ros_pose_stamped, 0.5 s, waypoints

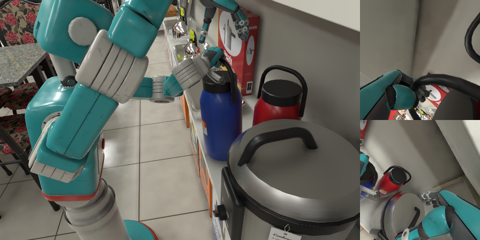R 411 -59 458, 0 0 -100, 100 0 0, 63, tips 10 -8 81, 14 69 82, 3 70 83, -8 70 80, -19 69 68. L 470 128 325, 54 55 -64, -45 -45 -77, 0, tips 10 -37 77, 13 -25 78, 3 -24 75, -7 -29 37, -14 -28 33. Camera 283 -505 599, 6 81 -58, 99 -13 -8
right_pose: {position: {x: 0.4114, y: -0.0589, z: 0.4584}, orientation: {x: -0.707, y: -0.707, z: 0.001, w: 0.001}}
right_gripper: {position: 0.0634}
right_thumb: {thumb_x: 0.0098, thumb_y: -0.0076, thumb_z: 0.0813}
right_index: {index_x: 0.0139, index_y: 0.0694, index_z: 0.0821}
right_middle: {middle_x: 0.0026, middle_y: 0.0698, middle_z: 0.0827}
right_ring: {ring_x: -0.0083, ring_y: 0.0701, ring_z: 0.0803}
right_little: {little_x: -0.0186, little_y: 0.0686, little_z: 0.0676}
left_pose: {position: {x: 0.4698, y: 0.1284, z: 0.3247}, orientation: {x: -0.836, y: 0.346, z: -0.161, w: 0.394}}
left_gripper: {position: 0.0000}
left_thumb: {thumb_x: 0.0097, thumb_y: -0.0368, thumb_z: 0.0769}
left_index: {index_x: 0.0131, index_y: -0.0248, index_z: 0.0780}
left_middle: {middle_x: 0.0031, middle_y: -0.0238, middle_z: 0.0753}
left_ring: {ring_x: -0.0071, ring_y: -0.0293, ring_z: 0.0372}
left_little: {little_x: -0.0142, little_y: -0.0277, little_z: 0.0333}

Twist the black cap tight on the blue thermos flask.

right_pose: {position: {x: 0.4113, y: -0.0589, z: 0.4586}, orientation: {x: -0.707, y: -0.707, z: 0.001, w: 0.000}}
left_pose: {position: {x: 0.4832, y: 0.1112, z: 0.3211}, orientation: {x: -0.829, y: 0.366, z: -0.173, w: 0.387}}
left_thumb: {thumb_x: 0.0177, thumb_y: -0.0618, thumb_z: 0.0539}
left_index: {index_x: 0.0091, index_y: -0.0117, index_z: 0.0680}
left_middle: {middle_x: 0.0021, middle_y: -0.0128, middle_z: 0.0642}
left_ring: {ring_x: -0.0071, ring_y: -0.0287, ring_z: 0.0368}
left_little: {little_x: -0.0139, little_y: -0.0277, little_z: 0.0333}
